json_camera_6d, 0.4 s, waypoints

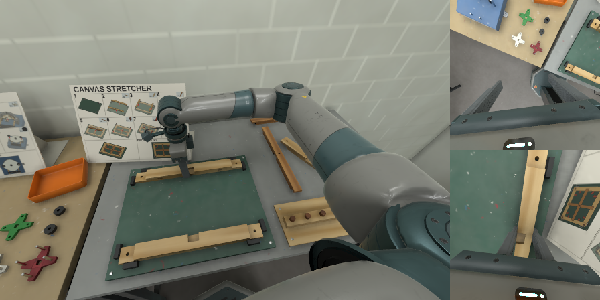R -148 75 682, 0 69 72, -18 -71 68, 40. L -513 185 186, 0 69 72, 75 -48 45, 128. Base. Head -25 46. Camera 565, 0 -69 -72
{"right": {"position": [-0.148, 0.075, 0.682], "rotation": [-0.984, 0.128, -0.122, -0.177, -0.708, 0.684], "gripper": 0.040}, "left": {"position": [-0.513, 0.185, 0.186], "rotation": [-0.658, -0.540, 0.524, 0.753, -0.475, 0.455], "gripper": 0.128}, "base": [0.000, 0.000, 0.000], "head": [-0.435, 0.801]}

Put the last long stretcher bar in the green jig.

{"right": {"position": [-0.148, 0.075, 0.686], "rotation": [-0.986, 0.121, -0.117, -0.168, -0.710, 0.684], "gripper": 0.030}, "left": {"position": [-0.512, 0.185, 0.186], "rotation": [-0.656, -0.542, 0.526, 0.755, -0.472, 0.455], "gripper": 0.128}, "base": [0.000, 0.000, 0.000], "head": [-0.435, 0.802]}
